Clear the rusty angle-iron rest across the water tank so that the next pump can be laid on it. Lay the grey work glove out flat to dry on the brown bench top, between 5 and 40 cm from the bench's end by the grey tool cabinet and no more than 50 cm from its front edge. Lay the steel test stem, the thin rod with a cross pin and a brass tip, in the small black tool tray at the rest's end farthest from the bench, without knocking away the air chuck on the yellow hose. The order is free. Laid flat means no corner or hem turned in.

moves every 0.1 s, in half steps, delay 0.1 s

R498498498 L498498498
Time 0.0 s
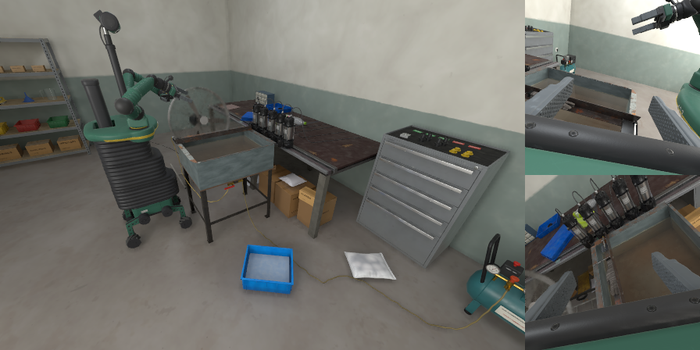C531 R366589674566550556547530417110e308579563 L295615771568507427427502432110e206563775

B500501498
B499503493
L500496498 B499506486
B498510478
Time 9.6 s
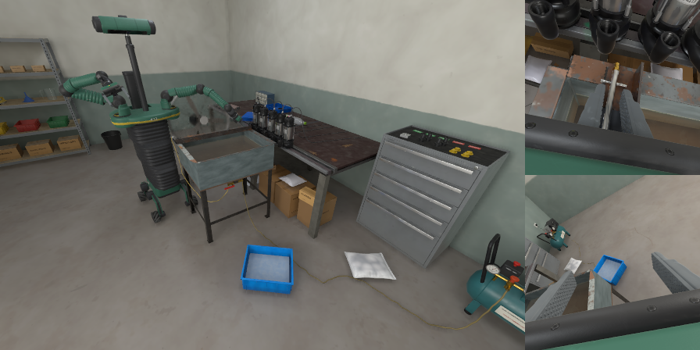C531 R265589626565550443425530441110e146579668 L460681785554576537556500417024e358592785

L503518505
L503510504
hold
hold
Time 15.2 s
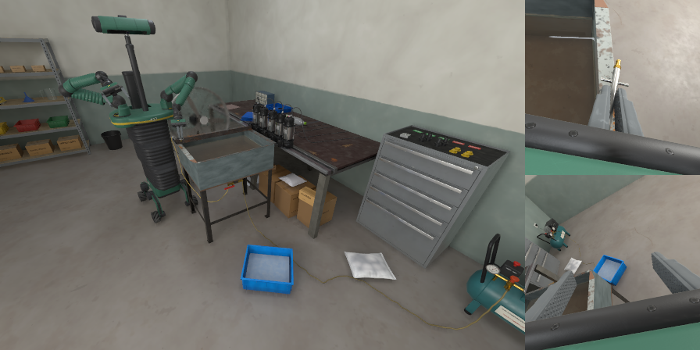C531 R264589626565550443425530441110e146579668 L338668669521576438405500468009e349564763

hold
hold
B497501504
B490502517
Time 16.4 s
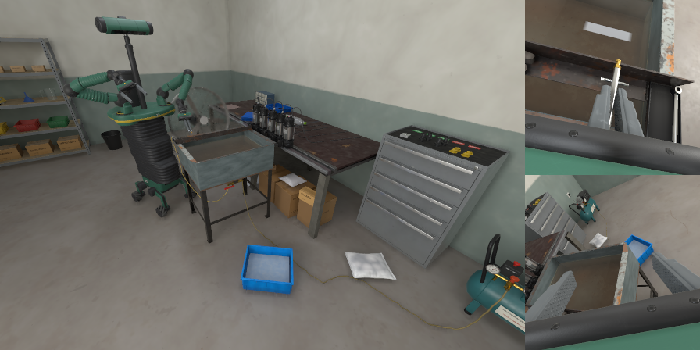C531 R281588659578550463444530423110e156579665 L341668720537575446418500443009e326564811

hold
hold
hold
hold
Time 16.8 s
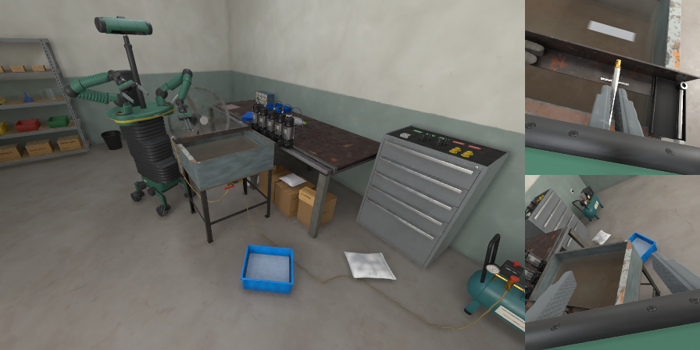C531 R283589659579550464445530422110e157579664 L341669722538576447419500441009e323564816

hold
hold
hold
hold
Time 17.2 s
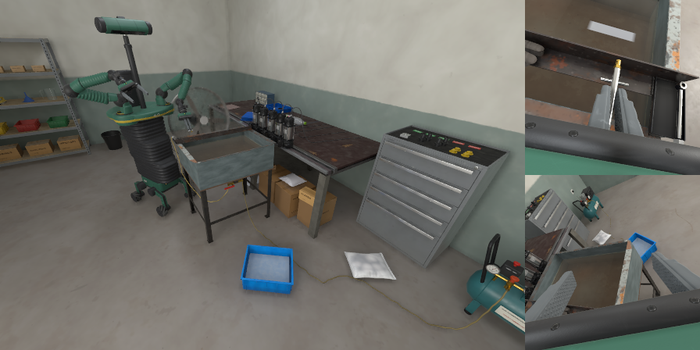C531 R282589659579550464445530422110e157579664 L340668722538576447419500441009e323564816

hold
hold
L491500496
L481504485
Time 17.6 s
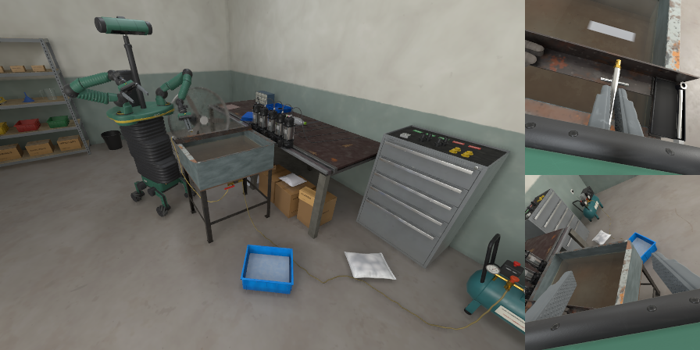C531 R282589659579550464445530422110e157579664 L340668722538576447419500441009e323564816

L467508470498502498500
L455512460
L448516453498502498500
L445518450498504498500
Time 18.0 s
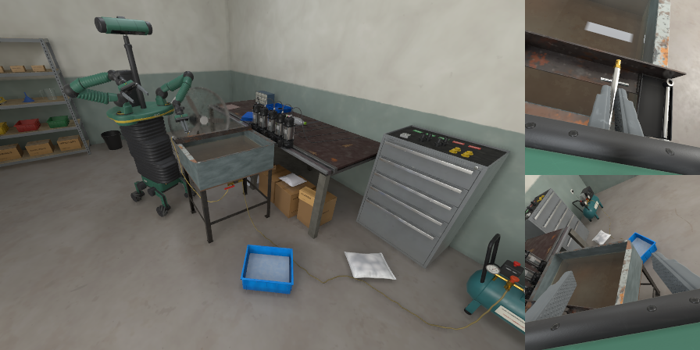C531 R282589659579550464445530422110e157579664 L333671715538575446418500442009e327569810

L445518450
L448516453
L458518462498502498500
L470520471
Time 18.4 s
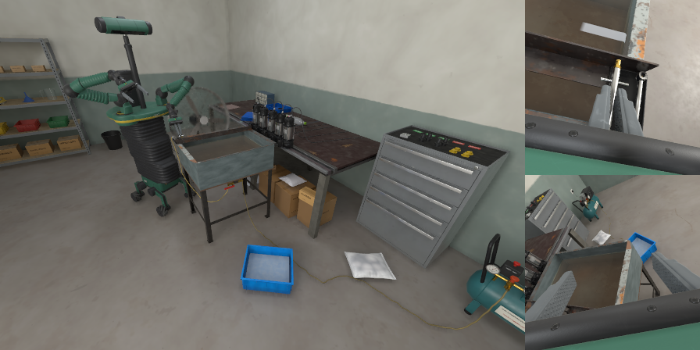C531 R282589659579550464445530422110e157579664 L322676704538574445417500444009e331577796

L483520485
L493520495
L500520500
L500520502
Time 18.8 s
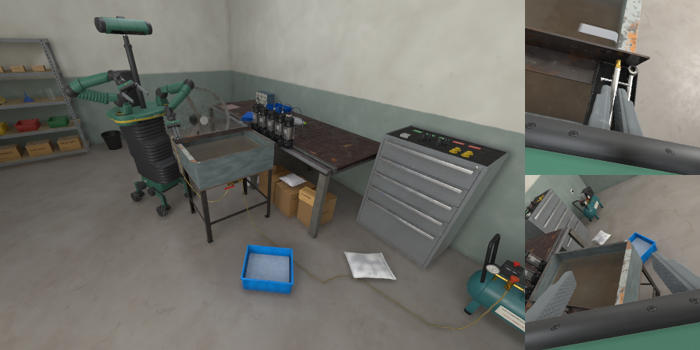C531 R282589659579550464445530422110e157579664 L319681701538573444417500444009e332583789

L500514502
L500508500
hold
L498498502500500500510
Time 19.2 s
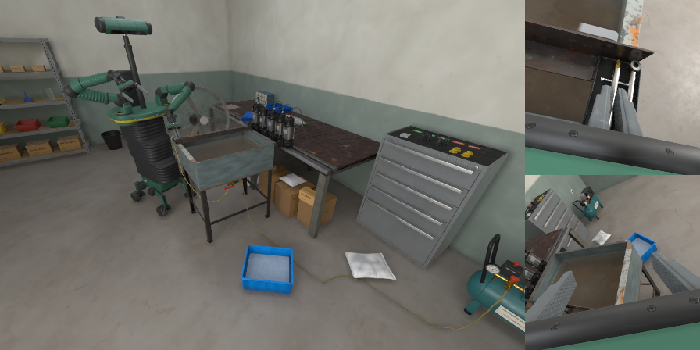C531 R282589659579550464445530422110e157579664 L319684701538573444417500444009e333587788

L499498504500500500508
hold
hold
L500498502
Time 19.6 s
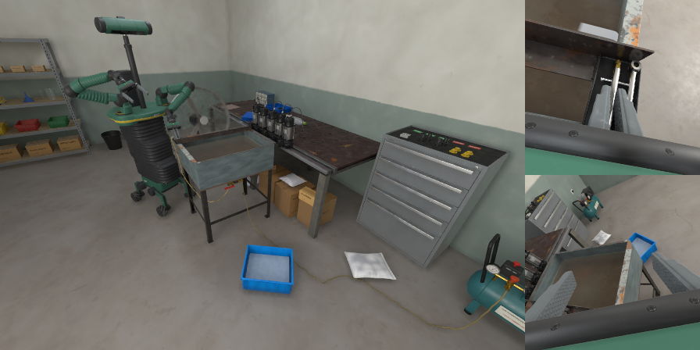C531 R282589659579550464445530422110e157579664 L319684701538573444417500444009e333587788

hold
hold
hold
L500490502
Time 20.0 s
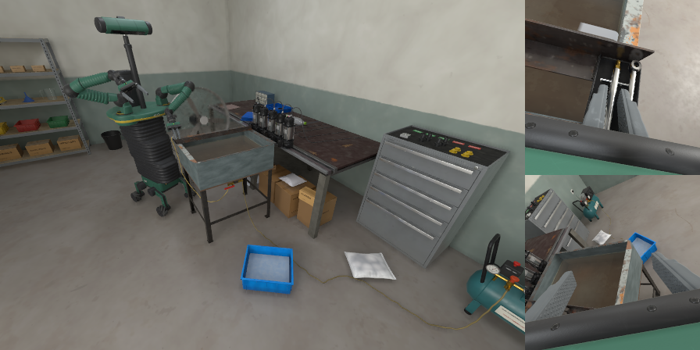C531 R282589659579550464445530422110e157579664 L319684701538574444417500444017e333587788

L499482504
L502472508
L509464515
L527462525
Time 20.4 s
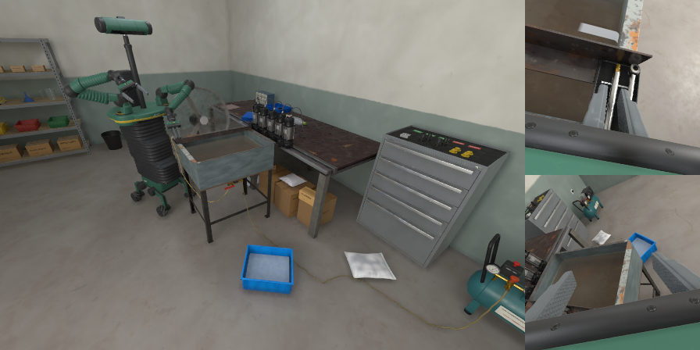C531 R282589659579550464445530422110e157579664 L320680702538573444417500444017e332584789

L548466535500500500503
L571474547
L587484556
L596488562498500498500
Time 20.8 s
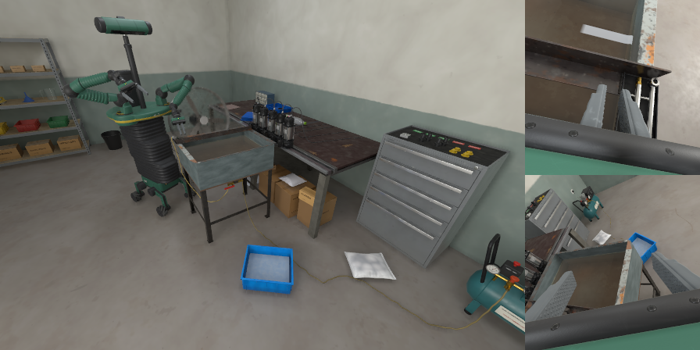C531 R282589659579550464446530422110e157579664 L332674709538574444417500444020e330576801

L600490564
L600490564498500498500
L600490564
L600490564498500498503
